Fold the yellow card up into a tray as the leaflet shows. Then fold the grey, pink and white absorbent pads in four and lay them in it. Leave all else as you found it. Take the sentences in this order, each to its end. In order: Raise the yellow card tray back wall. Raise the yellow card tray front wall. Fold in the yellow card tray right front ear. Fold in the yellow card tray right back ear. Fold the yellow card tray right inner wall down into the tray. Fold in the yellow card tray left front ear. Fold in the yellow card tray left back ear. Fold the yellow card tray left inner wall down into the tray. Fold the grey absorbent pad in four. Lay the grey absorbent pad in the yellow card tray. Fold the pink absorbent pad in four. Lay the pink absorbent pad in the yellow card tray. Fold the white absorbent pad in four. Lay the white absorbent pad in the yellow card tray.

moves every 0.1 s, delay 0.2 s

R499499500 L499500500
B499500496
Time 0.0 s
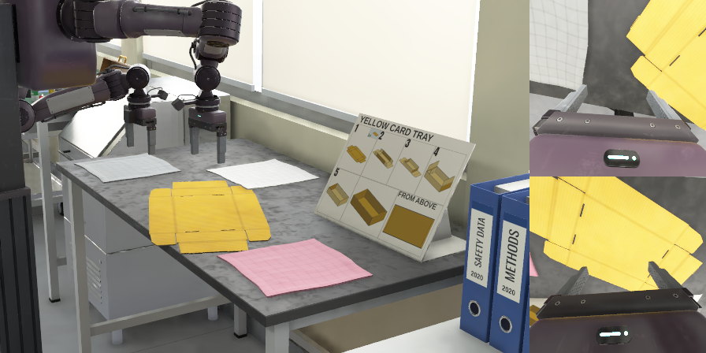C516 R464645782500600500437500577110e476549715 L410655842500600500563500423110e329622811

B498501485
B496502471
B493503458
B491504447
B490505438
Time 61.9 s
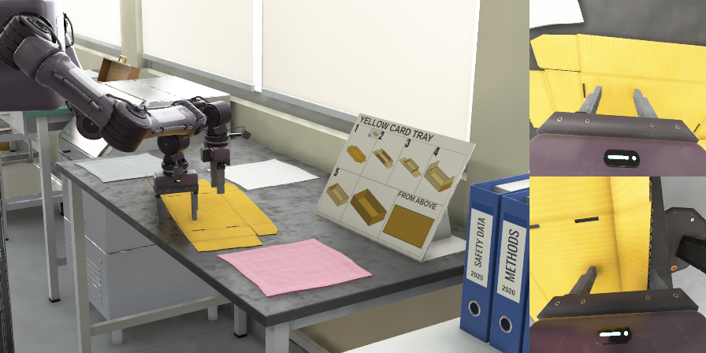C516 R445684766502600501404502472080e424604696 L467676811501600500530500405064e380629819

L490507499
L494507500
L496508500
L497508499
R497503500 L497508499
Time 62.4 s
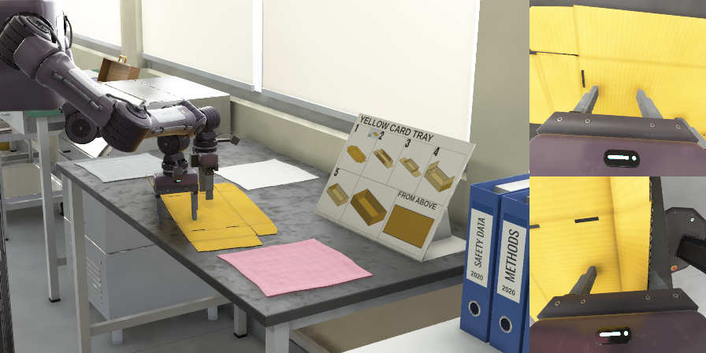C516 R445684766502600501404502472080e424604696 L460680810500600500530500405070e373632819

R498498500e505495502 L497508500
R498492500500499503500e509488502 L497506501
R499486500e510485501 L497505500
R500484500e510484501
R500485500e510484501
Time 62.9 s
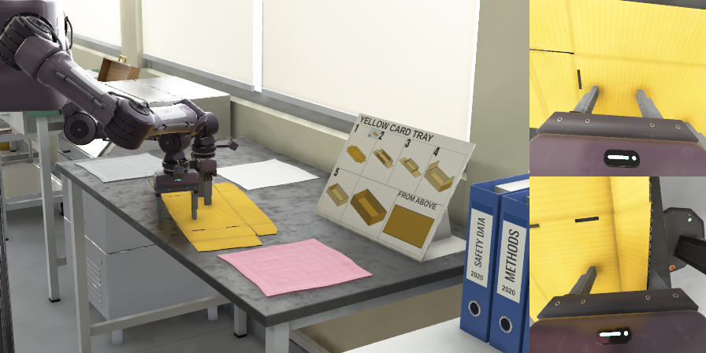C516 R444682766500600500404500471080e426601696 L459683810500600500530500405070e372632820

R503486500e509485502
R506488500e507487502 L497506500
R509490500e508485504
R512491501e509483505
R514492502500499500500e509483506
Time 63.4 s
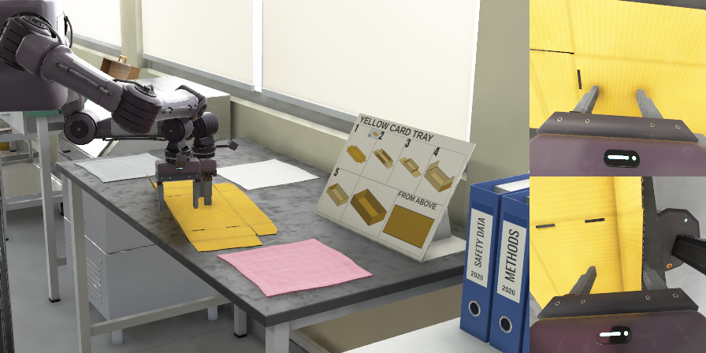C516 R446674766500600500404500471080e431593696 L459683810500600500530500405070e372632821

R514495502e508484506
R513498502e506488507
R513499502e505491508
R513501503e504494509
R513502504e504493509
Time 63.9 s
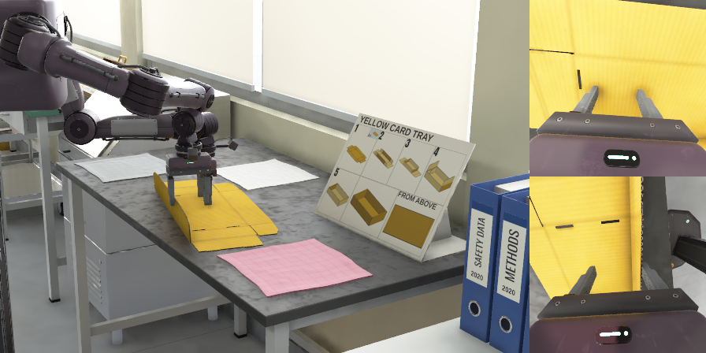C516 R453671767499600500405499470080e435585698 L459683810501600500530500405070e372632821

R513504504e505492512
R513506504e504493511
R512508504e503496511
R511510503
R508510502
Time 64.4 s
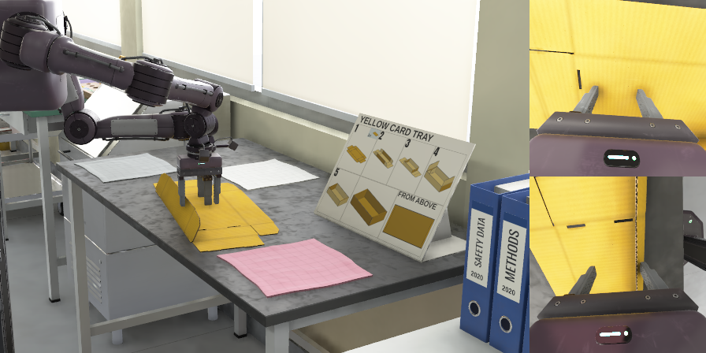C516 R460673769498600500405498470081e437580703 L459683810501600500530500405070e372632821

R506510502
R506512502
R506513502
R506514501
R506515501
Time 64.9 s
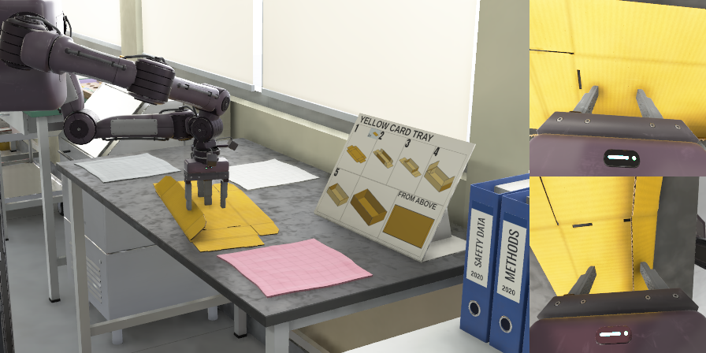C516 R463676770497600500405497470082e438581708 L459683810501600500530500405070e372632821

hold
hold
hold
hold
hold
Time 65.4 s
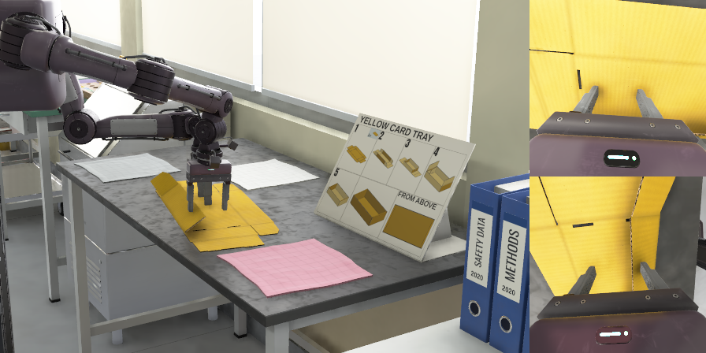C516 R464677770495600499405495470082e438581710 L459683810501600500530500405070e372632821

hold
hold
hold
hold
hold
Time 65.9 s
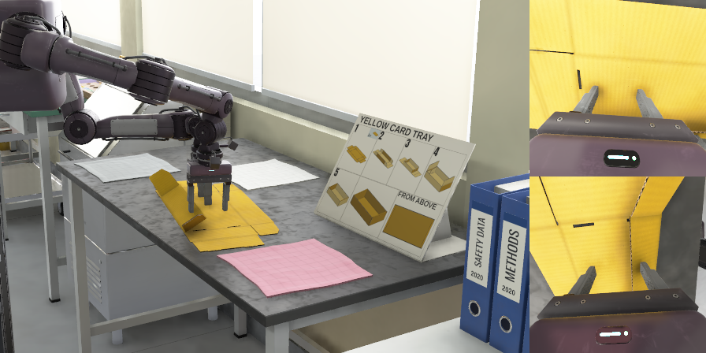C516 R464678770496600499405496470082e438581710 L459683810501600500530500405070e372632821

hold
hold
hold
R501507500
hold
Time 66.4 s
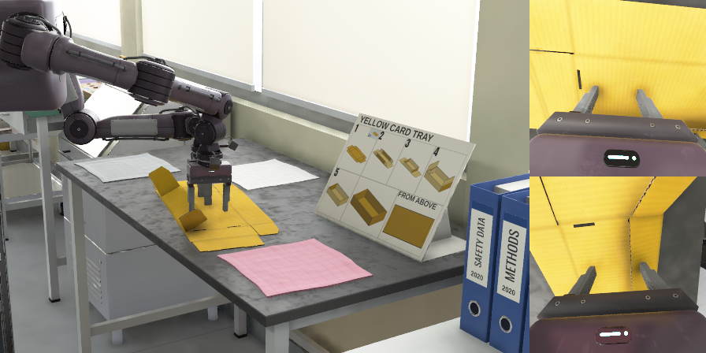C516 R465678770497600500405497470081e438582709 L459683810501600500530500405070e372632821

hold
hold
hold
hold
hold
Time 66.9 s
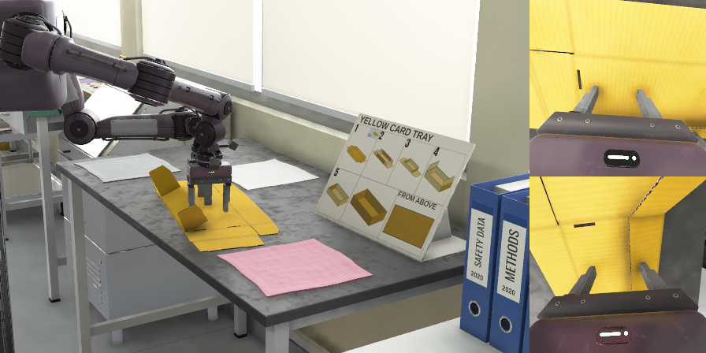C516 R465679770497600500405498470081e438582709 L459683810501600500530500405070e372632821

hold
hold
hold
hold
R499501499
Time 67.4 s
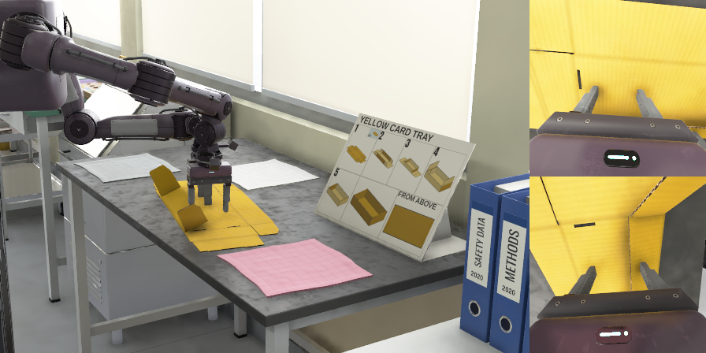C516 R465679770498600500405498470081e438582709 L459683810501600500530500405070e372632821

R497496499
R495492498
R493490498
R491489497
R489488497
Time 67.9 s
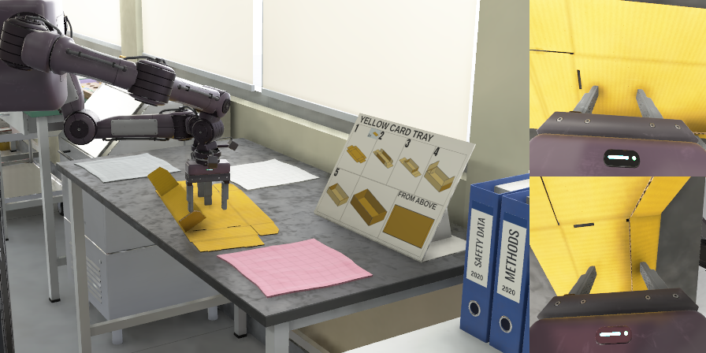C516 R464677770498600500405498470081e438581707 L459683810501600500530500405070e372632820

R486490496e501491491
R484493495e502487493
R483496495
R483499495
R482500495
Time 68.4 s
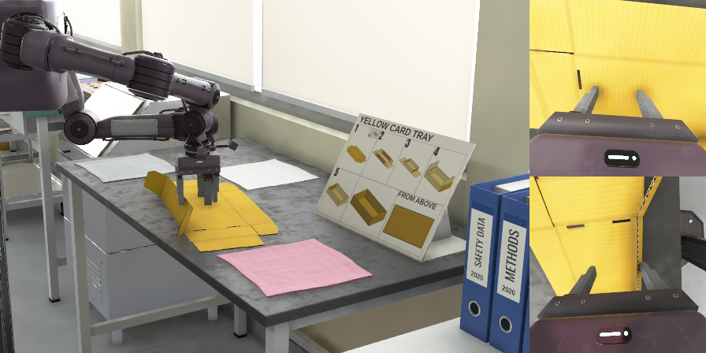C516 R457671768499600500405500470080e438576702 L459683810501600500530500405070e372632821

R482500495e500496496
R483501496e501491497
R484500496e500495496
R486500496
R490501497
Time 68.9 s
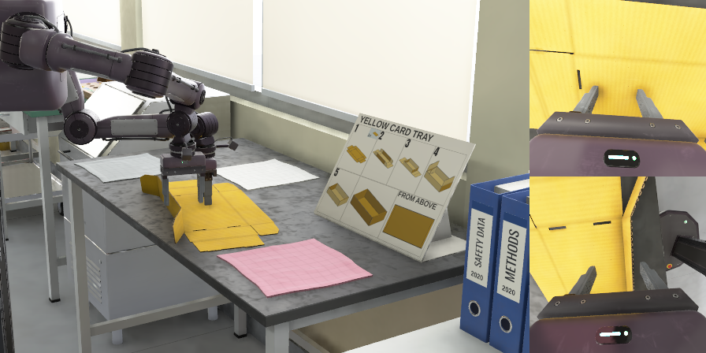C516 R448671765500600500405500470080e438574698 L459683810501600500530500405070e372632821

R495501499
R498500500
hold
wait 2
Le505499501
hold
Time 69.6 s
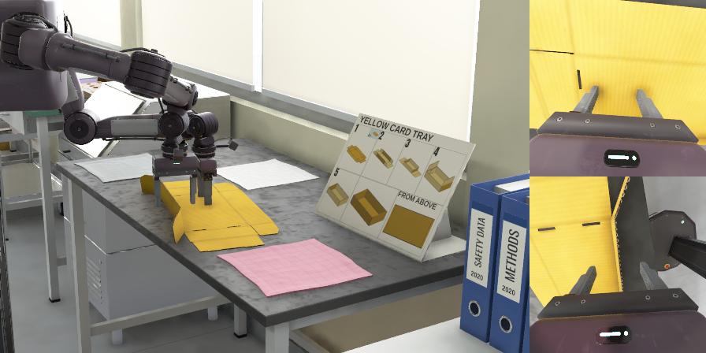C516 R444671763499600500405500470080e437575696 L459683810501600500530500405070e372632821

Le510496502
Le513495502
Le513496503
Le512496504
Le513495506
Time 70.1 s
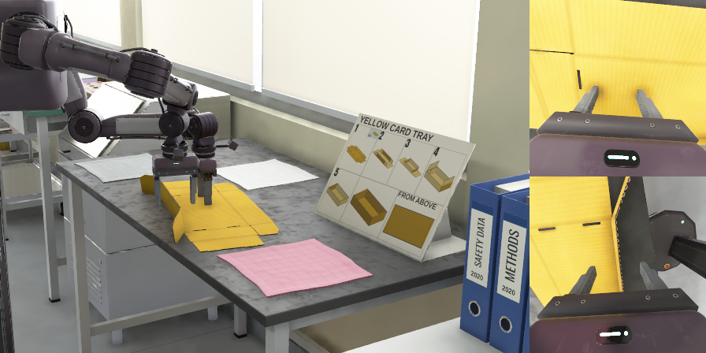C516 R444671763499600500405500470080e437575696 L459683810501600500530500405070e376631820

Le514494507
hold
Le506497508
hold
hold
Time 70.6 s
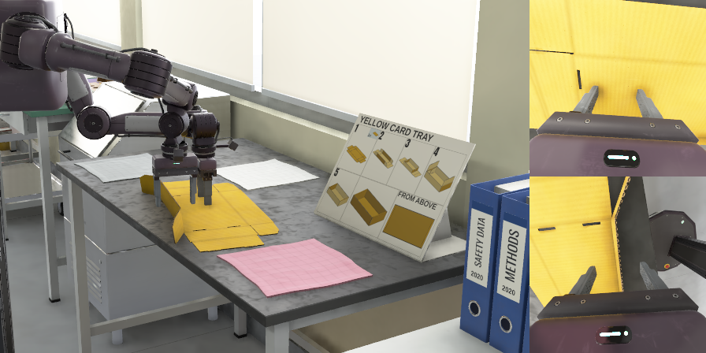C516 R444671763499600500405500470080e437575696 L459683810500600500530500405070e381628819

hold
hold
Re500497502 Le501496515
R500501500e500495503 Le501491522
Re499494504 Le500487525
Re499493504 Le500484524
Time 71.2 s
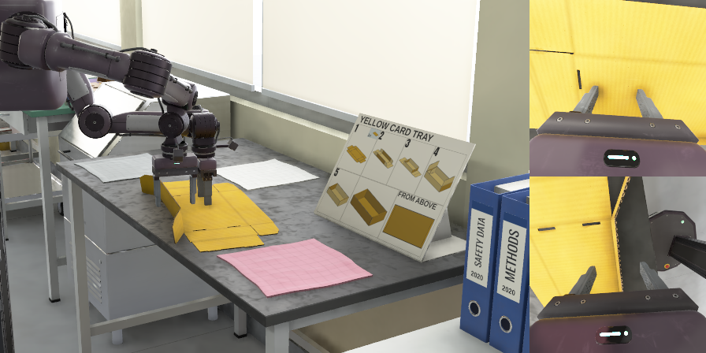C516 R444671763499600500405500470080e437574696 L459683810500600500530500405070e382627821

Re499492504 Le500482523
Re499491504 Le501481519
R500499500e499491504 Le501481516
Re499492504 Le501482512
Re499493504 Le501485509
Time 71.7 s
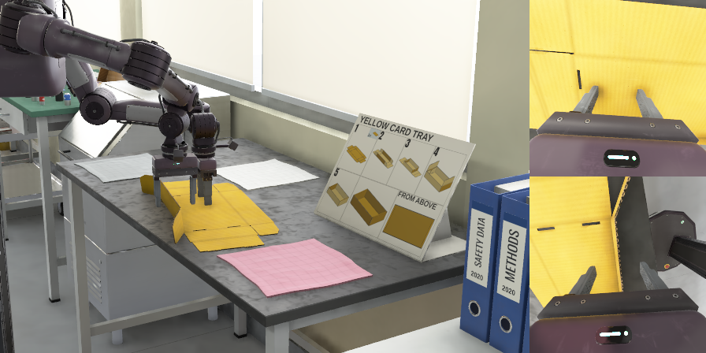C516 R444671764499600500405499470080e437570698 L459683810501600500530500405070e382618831

Re499495503 Le501488506
R499499500
hold
hold
hold
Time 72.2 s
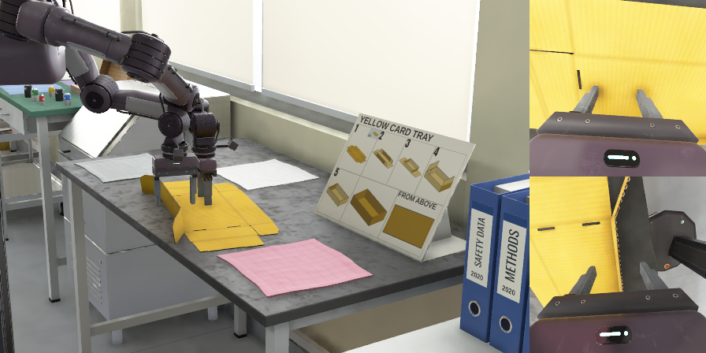C516 R444671764499600500405499470080e436566699 L459683810501600500530500405070e383611835

hold
R500503500500500498488
R500507500501500497471
R499509500501500496500
R500509500501499496460
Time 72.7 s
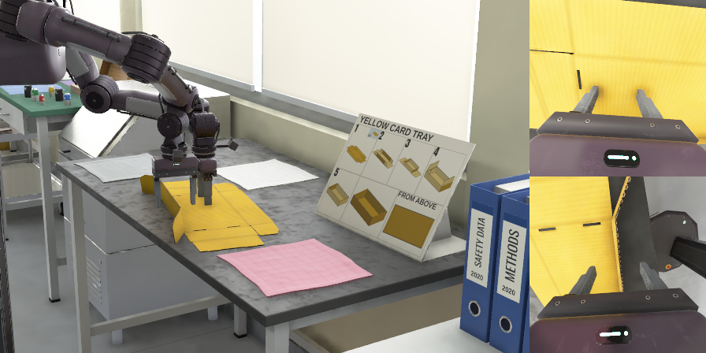C516 R444672763501600501405501470080e436567699 L459683810500600500530500405070e382611835

R500508501502499496471
R500507500501500496472
R499506500501500497500
R499504501
hold
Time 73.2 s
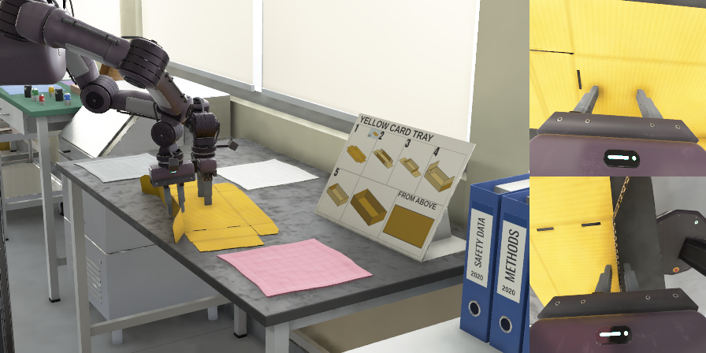C516 R444677763508600503405509469021e435569698 L459683810500600500530500405070e382611835

R500500500
R500500500500500499488
hold
hold
hold
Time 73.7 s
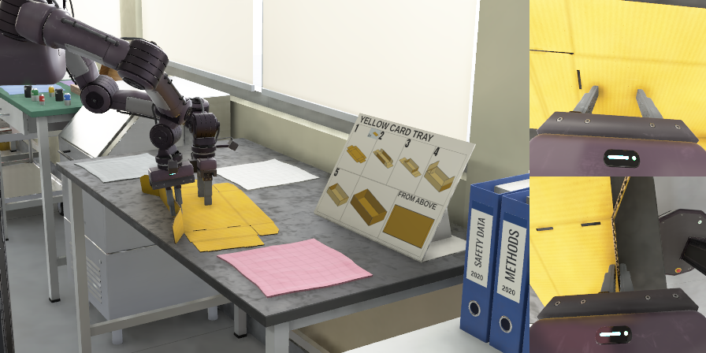C516 R444678763510599504405510469007e434570697 L459683810500600500530500405070e382611835

R499499500500500500493
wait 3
L497505501500500500503
L497503501500501500500
L497499501500503501506
L498494501500506501500
